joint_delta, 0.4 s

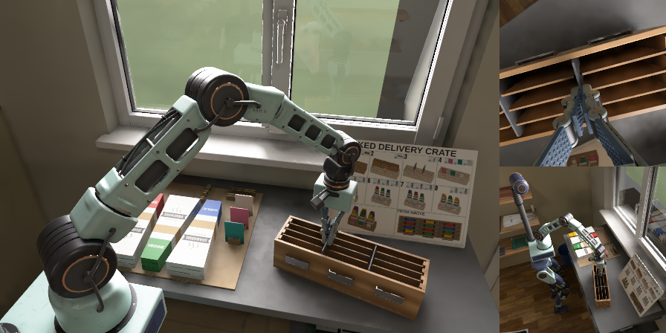R joints 41 48 -10 80 10 53 -38, 428 -433 127, 0 0 -100, 26 96 0, 2. Torso joints 382. Base. Camera -342 -384 846, 82 18 -55, 21 -98 -1

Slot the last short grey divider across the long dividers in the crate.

R500500500500500500500515 B500500500
